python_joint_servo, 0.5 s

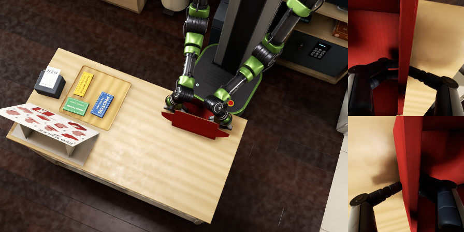R joints -21 21 61 -28 -81 -75, 577 -56 787, 5 24 -97, -22 95 23, 8, tips 0 -15 127, 12 10 129, -12 10 130. L joints -15 13 72 -36 -97 -61, 532 166 791, 11 -2 -99, -20 98 -4, 9, tips 0 9 125, 12 -17 127, -12 -17 128. Torso joints 703. Base. Camera 1128 228 2548, -28 -16 -95, -52 85 1
right.servo_j([-0.360, 0.362, 1.062, -0.483, -1.418, -1.317])
right.gripper.move(0.008)
right.move_thumb(0.000, -0.015, 0.127)
right.move_index(0.012, 0.010, 0.129)
right.move_middle(-0.012, 0.010, 0.130)
left.servo_j([-0.268, 0.223, 1.248, -0.630, -1.696, -1.073])
left.gripper.move(0.009)
left.move_thumb(0.000, 0.009, 0.125)
left.move_index(0.012, -0.017, 0.127)
left.move_middle(-0.012, -0.017, 0.128)
torso.move(0.703)
base.move(0.000, 0.000, 0.000)

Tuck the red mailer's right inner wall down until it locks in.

right.servo_j([-0.257, 0.330, 1.156, -0.241, -1.407, -1.474])
right.gripper.move(0.042)
right.move_thumb(0.000, -0.030, 0.129)
right.move_index(0.012, 0.029, 0.130)
right.move_middle(-0.012, 0.028, 0.130)
left.servo_j([-0.072, 0.107, 1.463, -0.253, -1.535, -1.280])
left.gripper.move(0.034)
left.move_thumb(0.000, 0.028, 0.129)
left.move_index(0.012, -0.023, 0.130)
left.move_middle(-0.012, -0.023, 0.130)
